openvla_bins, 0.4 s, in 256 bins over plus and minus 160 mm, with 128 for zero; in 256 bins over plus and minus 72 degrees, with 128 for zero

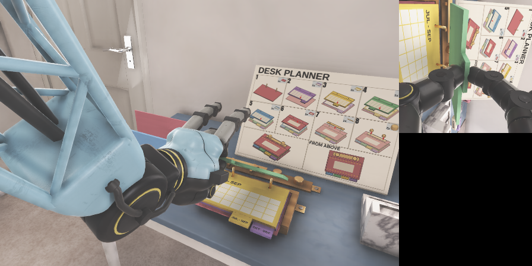R 40 50 499, 46 0 89, 17 -98 -9, 0, tips 0 -13 174, 30 97 176, 0 10 177, -30 96 176. Base. Camera 450, -2 -89 -46

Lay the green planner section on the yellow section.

129 152 137 153 134 114 0 128 128 128 128 128 128 128 128 128 128 128 128 128 128 128
